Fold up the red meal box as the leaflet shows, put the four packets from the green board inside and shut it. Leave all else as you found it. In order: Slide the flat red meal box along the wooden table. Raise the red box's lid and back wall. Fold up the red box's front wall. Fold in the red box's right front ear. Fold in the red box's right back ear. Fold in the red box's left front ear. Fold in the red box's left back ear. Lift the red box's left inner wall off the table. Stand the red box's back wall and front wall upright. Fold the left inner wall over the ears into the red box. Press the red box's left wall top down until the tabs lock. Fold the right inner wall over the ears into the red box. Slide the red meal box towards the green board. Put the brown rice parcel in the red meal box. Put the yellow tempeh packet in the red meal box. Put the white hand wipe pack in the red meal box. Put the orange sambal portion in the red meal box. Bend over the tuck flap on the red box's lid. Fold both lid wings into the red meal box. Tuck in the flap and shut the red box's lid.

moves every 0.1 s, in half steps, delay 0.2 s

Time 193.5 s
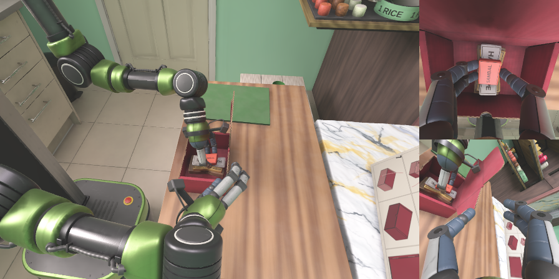C549 R508611321545526586560420493050t500466645i512533647m488533646e411590297 L498651365526597496487500401034t500526646i512474646m488475647e404600412

Lt500502500i500497500m500497500
Lt500503500i500495500m500495500
Lt500508500i500492500m500492500
Lt500515500i500485500m500485500
Lt500521500i500479500m500479500
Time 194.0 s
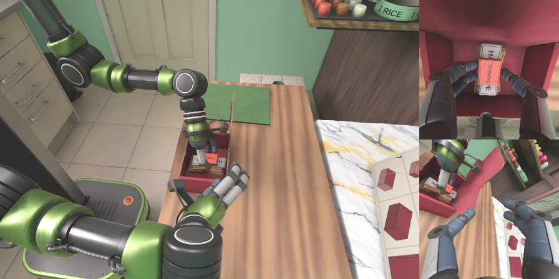C549 R508611321545526586560420493050t500466645i512533647m488533646e411590297 L498651365526597496487500401041t500530646i512471646m488471647e404600412

Li500484500m500483500
Li500490500
hold
hold
hold
